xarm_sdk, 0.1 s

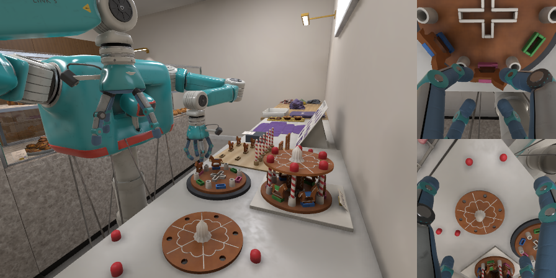R 335 -246 1136, 0 0 -100, 0 100 0, 126, tips 0 -73 123, 72 0 123, 0 72 123, -72 0 123. L 286 108 949, -1 2 -100, 71 -70 -2, 44, tips 0 29 123, 29 0 123, 0 -28 123, -28 0 123. Base. Camera 671 -536 1224, -45 85 -27, 89 45 -5
right.set_servo_cartesian([334.7, -246.3, 1136.3, -179.7, 0.1, 179.9])
right.set_gripper_position(850)
right.move_thumb(0.0, -72.6, 123.2)
right.move_index(72.4, 0.0, 123.3)
right.move_middle(0.0, 72.4, 123.3)
right.move_ring(-72.4, 0.0, 123.3)
left.set_servo_cartesian([286.2, 108.1, 948.9, -178.9, -0.5, 45.4])
left.set_gripper_position(293)
left.move_thumb(0.0, 28.5, 123.0)
left.move_index(28.8, 0.0, 123.4)
left.move_middle(0.0, -28.4, 123.1)
left.move_ring(-28.2, 0.0, 123.0)
base.move(0.0, 0.0, 0.0)

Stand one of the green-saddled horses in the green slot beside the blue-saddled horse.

right.set_servo_cartesian([334.7, -246.2, 1136.3, -179.7, 0.1, 179.9])
left.set_servo_cartesian([297.6, 141.6, 968.2, -178.8, -0.5, 45.5])
left.move_thumb(0.0, 28.7, 123.0)
left.move_index(29.0, 0.0, 123.4)
left.move_middle(0.0, -28.7, 123.1)
left.move_ring(-28.1, 0.0, 123.0)
base.move(0.2, 0.0, 0.0)
